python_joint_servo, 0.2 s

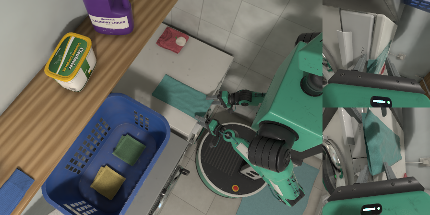R joints -37 0 -20 116 -9 -22 95, 356 -67 0, 81 28 -52, 53 3 84, 45. L joints -37 1 -24 110 -75 -18 -21, 359 75 3, 92 -12 -37, 37 -1 93, 57. Torso joints 809. Base. Camera 293 577 1403, 19 -31 -93, -87 -49 -2
right.servo_j([-0.643, 0.000, -0.349, 2.021, -0.159, -0.389, 1.658])
right.gripper.move(0.045)
left.servo_j([-0.641, 0.015, -0.427, 1.924, -1.316, -0.309, -0.374])
left.gripper.move(0.057)
torso.move(0.809)
base.move(0.000, 0.000, 0.000)

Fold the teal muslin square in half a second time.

right.servo_j([-0.642, 0.006, -0.348, 2.026, -0.152, -0.394, 1.661])
left.servo_j([-0.644, 0.007, -0.433, 1.926, -1.326, -0.313, -0.378])
left.gripper.move(0.055)
